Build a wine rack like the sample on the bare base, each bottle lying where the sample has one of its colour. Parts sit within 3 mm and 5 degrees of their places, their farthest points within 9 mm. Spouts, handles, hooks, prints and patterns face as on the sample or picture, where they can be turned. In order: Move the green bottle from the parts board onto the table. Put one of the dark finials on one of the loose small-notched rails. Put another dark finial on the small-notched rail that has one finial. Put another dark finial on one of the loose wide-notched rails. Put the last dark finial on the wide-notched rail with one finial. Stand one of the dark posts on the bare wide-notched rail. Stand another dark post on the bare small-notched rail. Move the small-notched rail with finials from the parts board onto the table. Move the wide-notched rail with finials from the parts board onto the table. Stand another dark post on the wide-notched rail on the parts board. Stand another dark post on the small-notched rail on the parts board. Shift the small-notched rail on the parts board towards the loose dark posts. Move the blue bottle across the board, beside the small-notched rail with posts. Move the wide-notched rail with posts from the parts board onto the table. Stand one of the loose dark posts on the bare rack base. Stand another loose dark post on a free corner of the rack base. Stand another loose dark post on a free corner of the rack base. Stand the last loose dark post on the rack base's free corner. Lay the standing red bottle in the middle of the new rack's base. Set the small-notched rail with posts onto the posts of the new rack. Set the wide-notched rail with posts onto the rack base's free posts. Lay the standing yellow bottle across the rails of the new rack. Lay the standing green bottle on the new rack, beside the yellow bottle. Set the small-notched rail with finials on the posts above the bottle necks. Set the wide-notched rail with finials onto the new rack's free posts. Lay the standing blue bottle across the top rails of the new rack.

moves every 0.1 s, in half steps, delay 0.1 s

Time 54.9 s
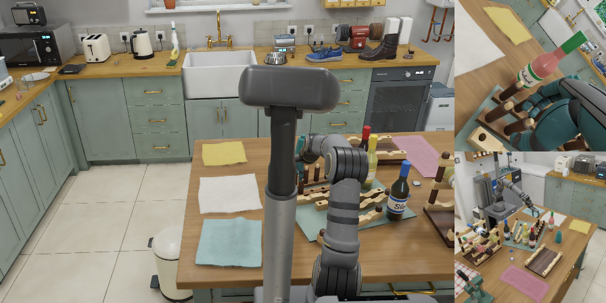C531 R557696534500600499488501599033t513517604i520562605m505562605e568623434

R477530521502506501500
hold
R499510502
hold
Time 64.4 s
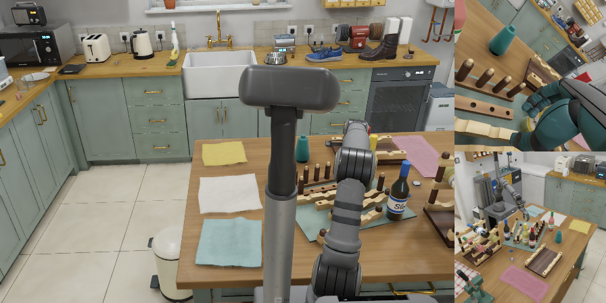C531 R596684533500600500521500598032t512517605i520561606m505561605e573623433

R383526548500476500500
R380524548500476500500
R381524547500478500500
R381524547502478501500
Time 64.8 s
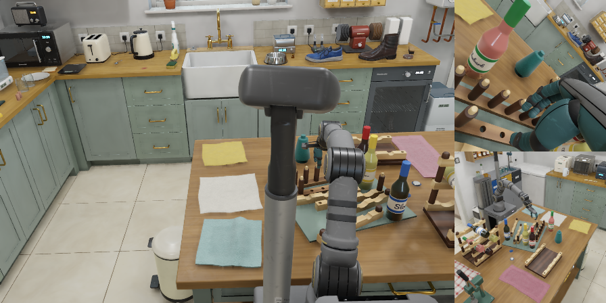C531 R574689541500600500507500600032t512517605i520561606m505561605e568626439

R384526546502478501500
R390528546500478500500
R419540532499484502500
R453548517500490500500
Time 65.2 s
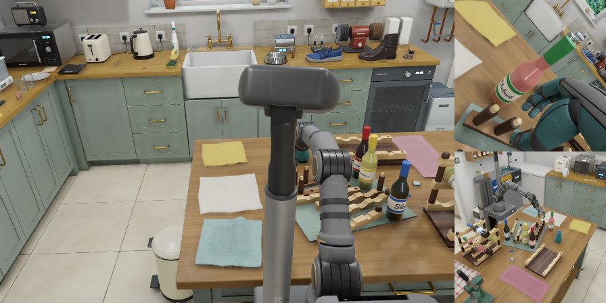C531 R554694549501600500494500600032t512517605i520561606m505561605e563633447

R482536507502496501500
hold
R500504500
hold
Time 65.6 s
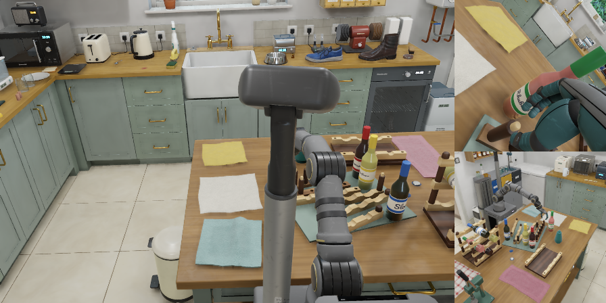C531 R550699550500600500491500600032t512517605i520561606m505561605e562634448

hold
R504516501
R504534501
R504548501
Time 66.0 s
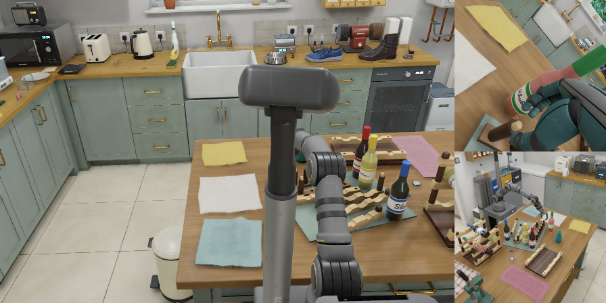C531 R550701550500600500491500600032t512517605i520561606m505561605e563634448

R503552500
R501548498
R500544500
R500530500
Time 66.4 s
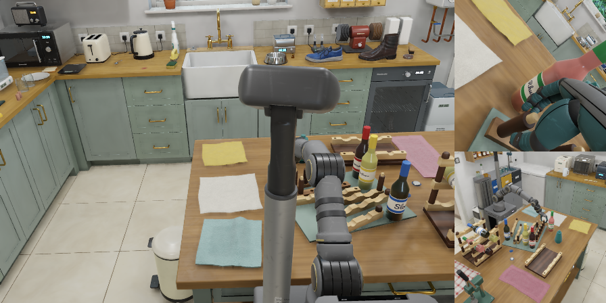C531 R551711550500600500491500600032t512517605i520561606m505561605e563637451

hold
hold
Rt500503500i500496500m500497500
Rt500509500i500491500m500491500
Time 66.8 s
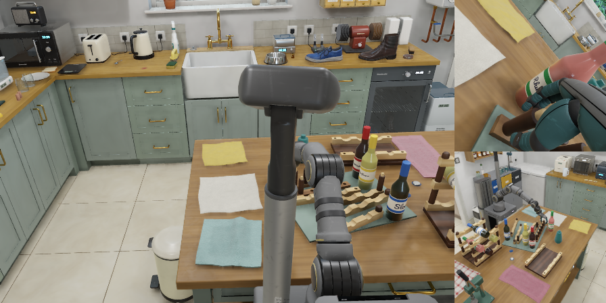C531 R550712550500600500491500600031t512517605i520561606m505561605e563638451

Rt500505500i500495500m500495500
Rt501507499i499497499m500497499
Rt500501500i500497500m500498500
Rt500504500i500495500m500495500
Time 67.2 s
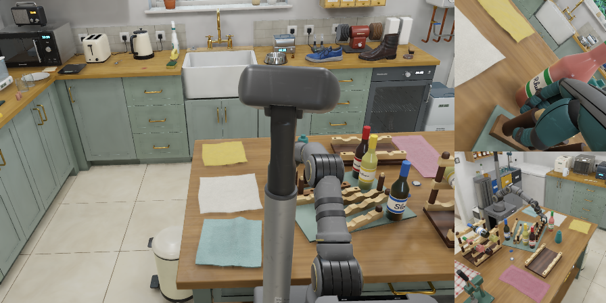C531 R550712550500600500491500600018t513524604i520555605m505555605e563638451

Rt500498500i500501500
Rt500503499i500498499m500499499
Rt501510497i499496498m500498498
Rt501514496i499494498m500497498
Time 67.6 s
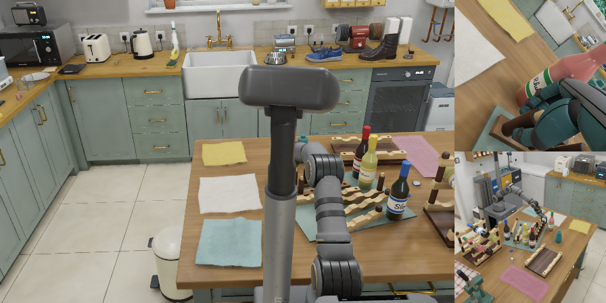C531 R550712550500600500491500600017t513524604i520553605m505553605e563638451

R501494498t501512497
R501472498t501510497m500496498
R503446500t501510497m500495498
R502424501t501511497
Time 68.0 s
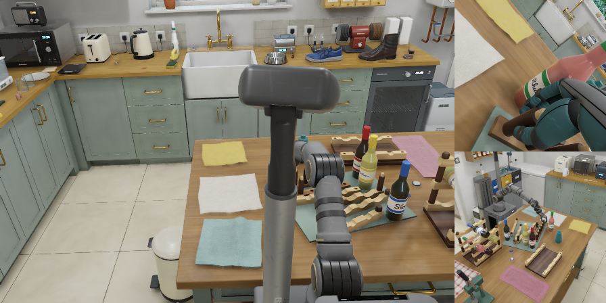C531 R551709550500600500491500600015t513526604i520553605m506553605e563637450

R503414500i499494499
R508410499
R522408497i499493498
R550420492500502500500t501512496
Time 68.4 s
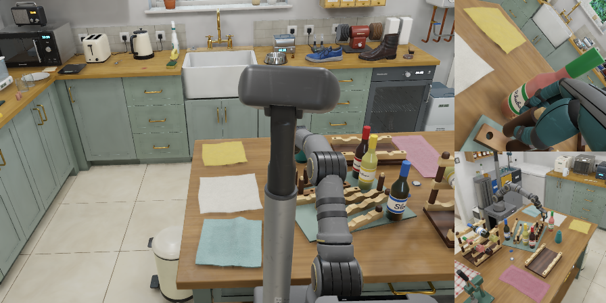C531 R551695550500600500491500600014t513526604i520553605m506553605e563634448

R578438488
R603470484m499494498
R620498482500502500500t502513496
R629520480500504500500
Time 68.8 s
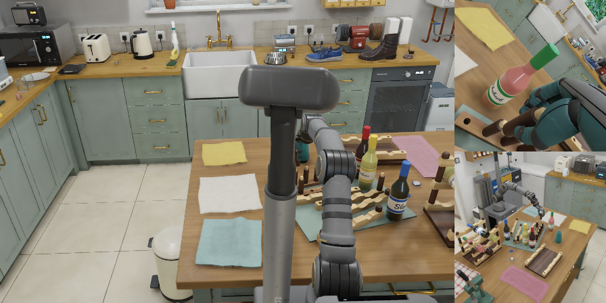C531 R565686548500600500492500600014t513526604i520552605m505553605e568631445

R631530480
R633534478498504499500t501514496i499493498
R633534478
R633534478i498492498
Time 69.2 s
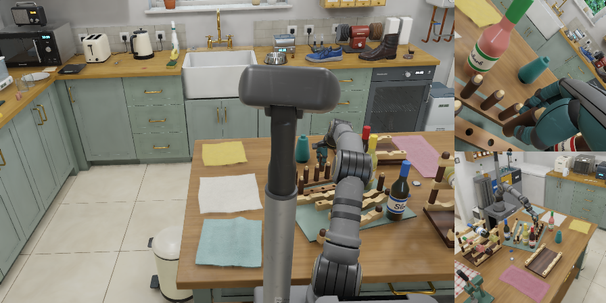C531 R588691545500600500494500600014t513526604i520552605m505553605e577631443

R633534478500502500500i498492497
R629534480
R620536482500502500500
R584542487500502500500
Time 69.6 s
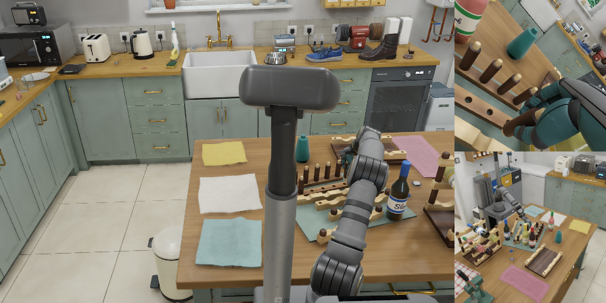C531 R613698541500600500495500600014t512526604i520552605m505553605e590638443

R546546492
R517534497
R506518499
hold
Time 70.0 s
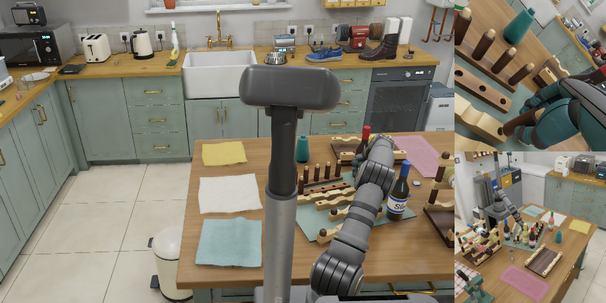C531 R619704540500600500496500600014t512526604i520552605m505553605e593641444

hold
hold
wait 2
R497502500503500502500
R497506500504500505500
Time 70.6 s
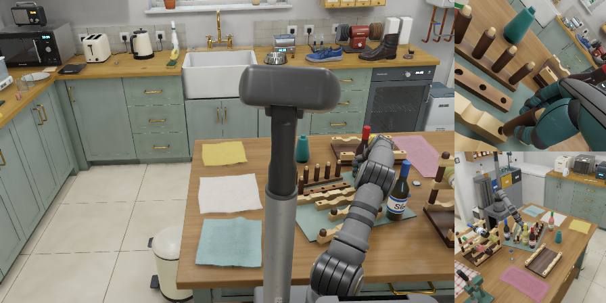C531 R619704540500600500496500600014t512526604i520552605m505553605e593641444

hold
R498504499
R500506500
R500510500
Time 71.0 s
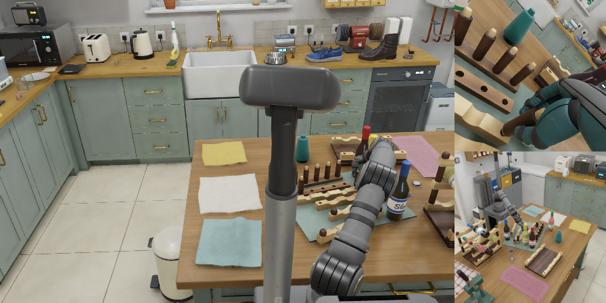C531 R619705540498600501496499600014t512526604i520552605m505553605e594641444

R500510500
hold
hold
hold
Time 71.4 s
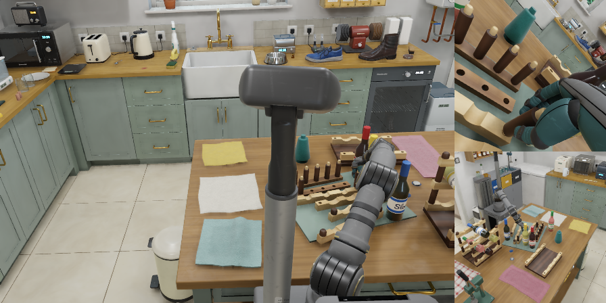C531 R619707540498600502496498600014t512526604i520552605m505553605e594642444

R500510500t503522491i498488496m500490496
R500516500t504527488i498486494m500487494
R500524500t504528487i498484494
R500526500499500502500m500486494
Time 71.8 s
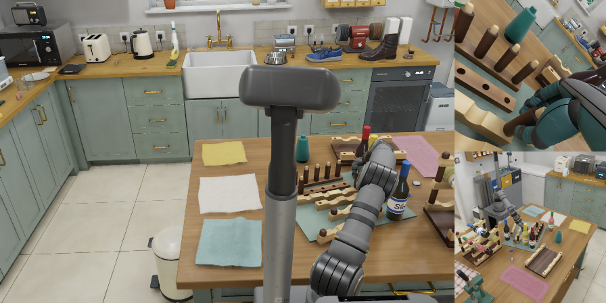C531 R619708540498600502496498600012t512527604i521552605m505553605e595642444

R500530500
R500532500
R500526500499500502500
R498524499
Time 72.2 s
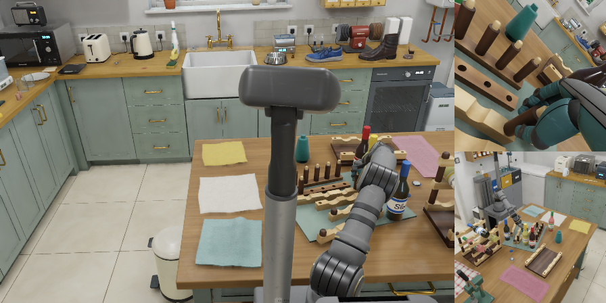C531 R619710540498600502496498600012t512527604i522551605m506553605e595643444

hold
Ri495487495
hold
Rt503521491i497490496m499489495
Rt501507498i500496499m500496499
Rt501500500i502500500m501500500
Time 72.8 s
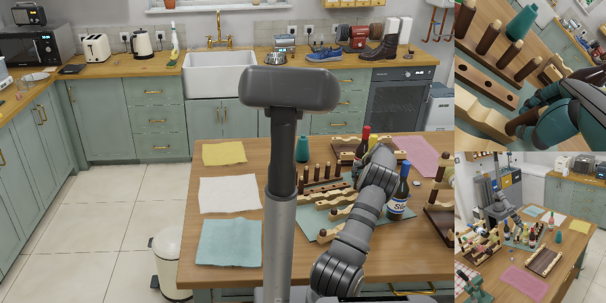C531 R619710540497600503496497600012t511527603i521551605m506553605e595643444

Rt501499500i501501500m500501500
Rt501499500i500501500m500502500
Rt500498500i500502500m500502500
R499500502t500494500i500506500m500505500
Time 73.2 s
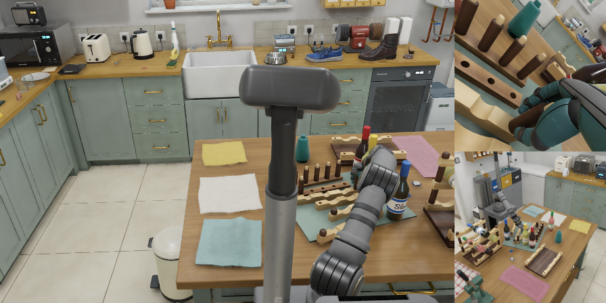C531 R619713540497600501496498600017t512525604i522553605m506556605e596643444

Rt501493500i499507500m500506500
Rm500503500
Ri498503500
R500494500t500499501
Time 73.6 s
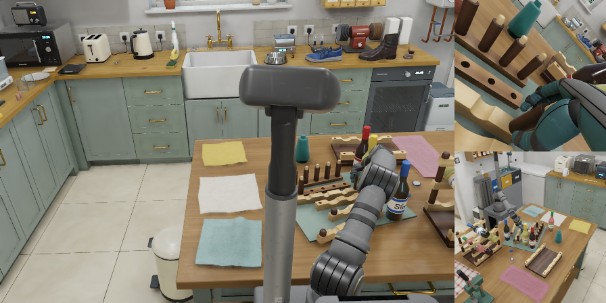C531 R619713540497600501496499600029t512519604i522559605m506561605e596644444

R500470500m499500500
R500440500501498498500
R498412493501496496500
R494402488502496494500
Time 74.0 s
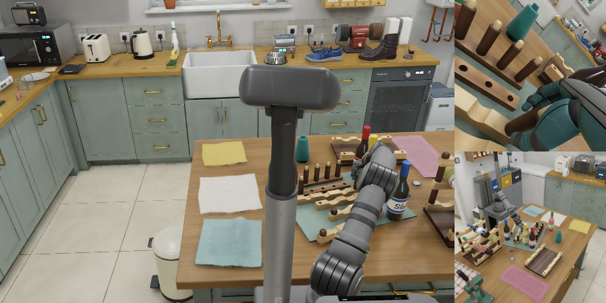C531 R619708540497600502496498600030t512518605i520561605m505561605e595642444

R494426488501496496500e498474476
Re514492481
Re525506486
R498492493501498498500t500498500i500502500m500502500e521498481
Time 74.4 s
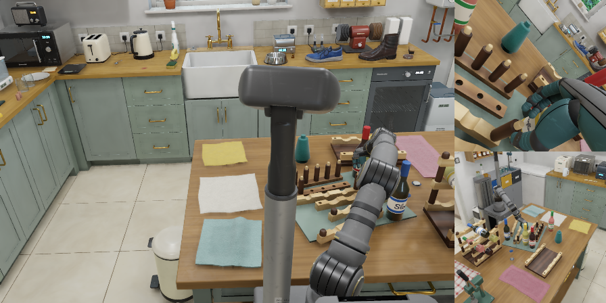C531 R618695539500600502493498600030t512518605i520561605m505561605e595638439

R482474467503492490500e502462454
R465458432505484479500
R447466399506478472500
R439492383506474468500
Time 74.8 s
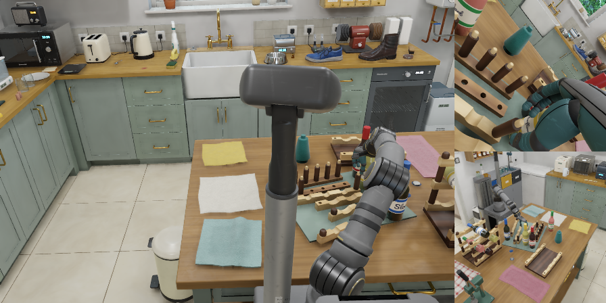C531 R616692534505600504489496599034t512516605i520562605m505563605e595632433

R437520377508472466500
R440542379506472465500
R444560387505474466500e446464418
R448572395502476470500
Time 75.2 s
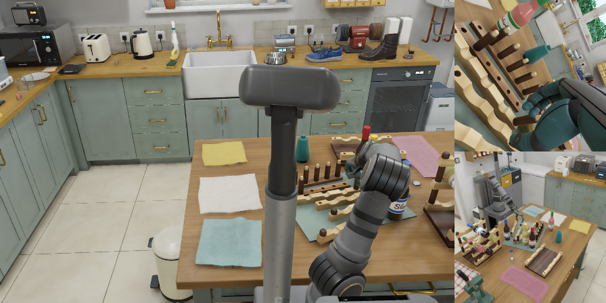C531 R605693511526596513470495595034t512516605i520563605m505563605e582617410

R451580397504476471500
R455582400504478471500
R472576427505482476500
R492566460503488485500
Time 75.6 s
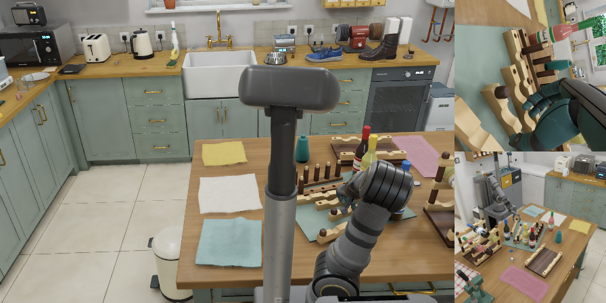C531 R598705495539590520458498591034t512516605i520563605m505563605e582616402

R504548488
R506526499498498499500
hold
hold
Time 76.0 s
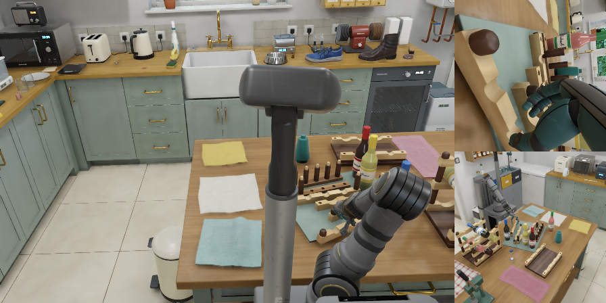C531 R598715490544587524453500588034t512516605i520563605m505563605e589618401

hold
R510516507
R519532511
R522544514
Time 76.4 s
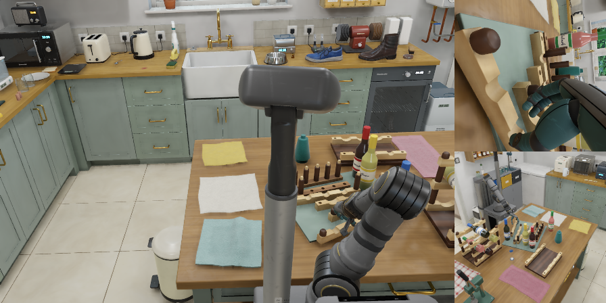C531 R598715491544587523453500588034t512516605i520563605m505563605e589619402

R523544512
R517532507
hold
hold
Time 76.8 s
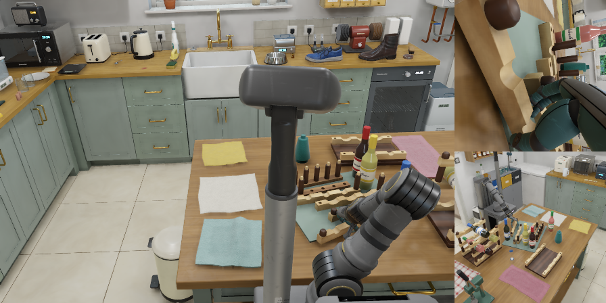C531 R602722493544587523453500588034t512516605i520563605m505563605e597623406

Rt500504500i500498500m500497500
Rt500507500i500496500m500495500
Rm500495500
Rt500506500i500495500m500495500
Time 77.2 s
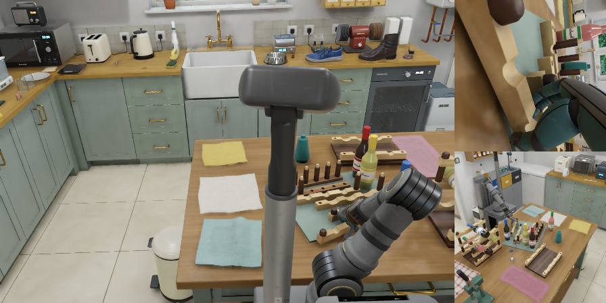C531 R602723493544587523453500588029t512519605i520561605m505560605e598623406

Rt500505500i500495500m500495500
Rt500505500i500495500m500495500
Rt500499499i500495500m500500499
Rt500504499i500499500m500498499
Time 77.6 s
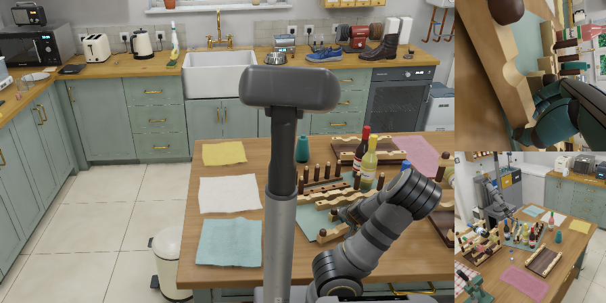C531 R602723493544587523453500588020t512523605i520556606m505556606e598623406

Rt501510497i500498499m500496498
Rt502515496i499495498m500493498
R499496502t502517495i499493498m500492497
R499474502500498500500
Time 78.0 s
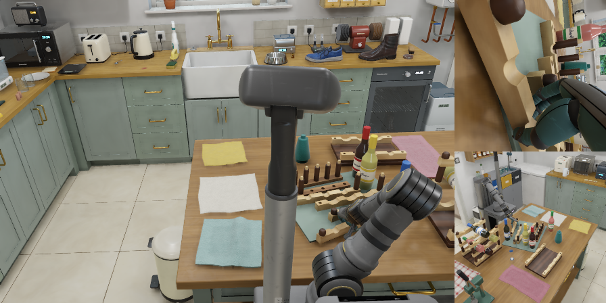C531 R602723493544587523453500588019t513525604i520556605m505556605e598623406

R496448502500496500500t501513497i500494499m500493498
R486426505500490500500t500510497i500495499m500494498
R470418510500486500500t500511497m500493498
R445424521500480500500t500513496i499494498
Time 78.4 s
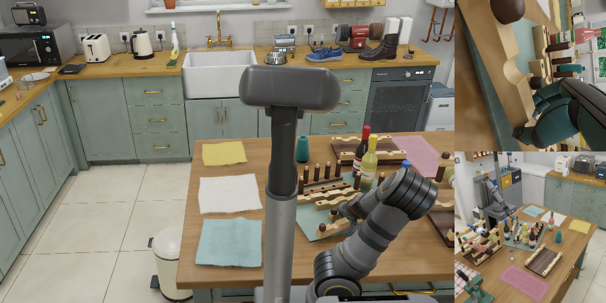C531 R600714493543587525450500587019t513525605i520556605m506556605e590619401

R421434529500474500500t501515495i499493498m499492497
R401448537500468500500
R390460541500466500500m499491497
R384466544500466500500
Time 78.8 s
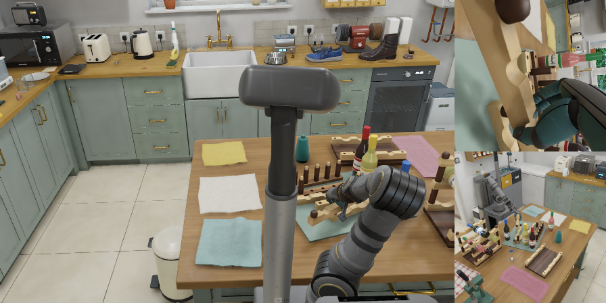C531 R589703497540587530439500579018t513525605i520556605m505556606e585617400

R381468544500466500500
R381468544500466500500
R381468544502466501500e481498543
R383472548500466503500
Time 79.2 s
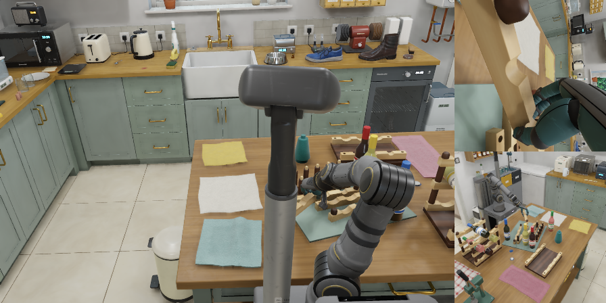C531 R568698505533587538424501565018t513525604i520556605m505556606e581616405

R384476554500464503500
R389488563502462501500
R394500573502462501500
R402516582500462500500
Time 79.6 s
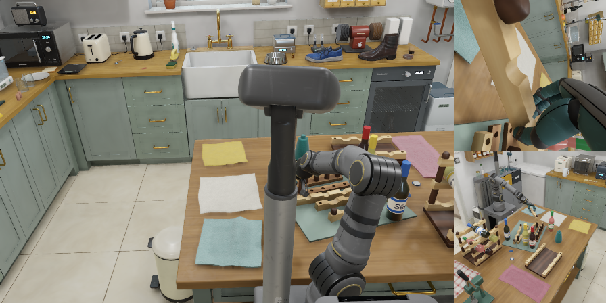C531 R547693514523587544412500548018t513525604i520556605m505556606e579617415

R410532588500462500500
R423546595500464500500
R435556599500464500500
R444562603500466500500
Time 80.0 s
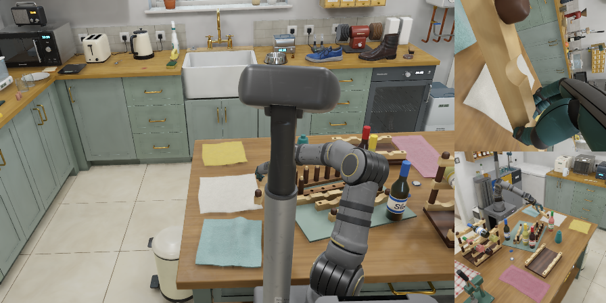C531 R531697529513587548404500527018t513525604i520556605m505556606e581627436

R450566602502468501500
R452566599502470501500
R459566589502472501500
R472564561503480500500
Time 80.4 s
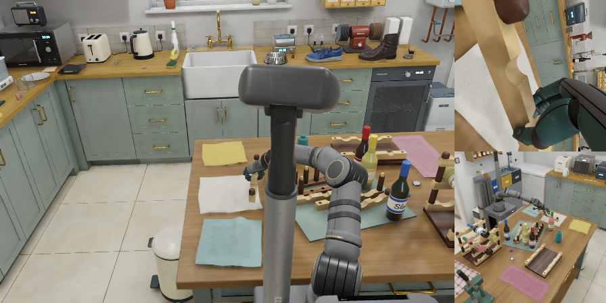C531 R521709547503587549400500507018t513525604i520556605m505556606e577647455

R486558532
R497536510
R500516503502500501500
hold
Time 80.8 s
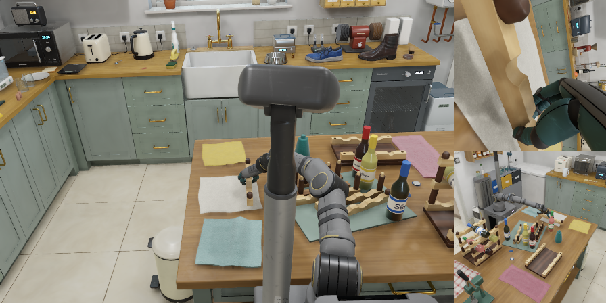C531 R516719554499587550400500498018t513525604i520556605m505556606e570662463

hold
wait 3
R503496500
hold
hold
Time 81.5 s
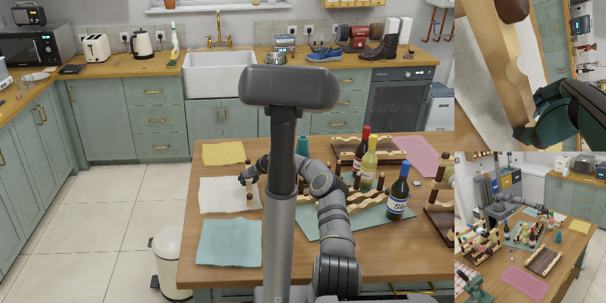C531 R517720555499587550400500498018t513525604i520556605m505556606e570662463

hold
R501510498503496500500
R504522498506494499500
R504526498
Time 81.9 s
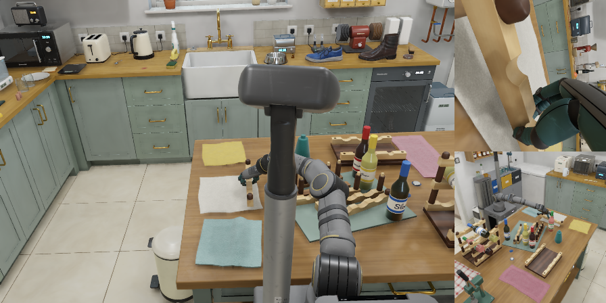C531 R517720554499586550400500497018t513525604i520556605m505556606e571662463

R503520500
R501514498t501513496i499494498m500493497
R500510500t500510498i499495499m500494498
R501506498
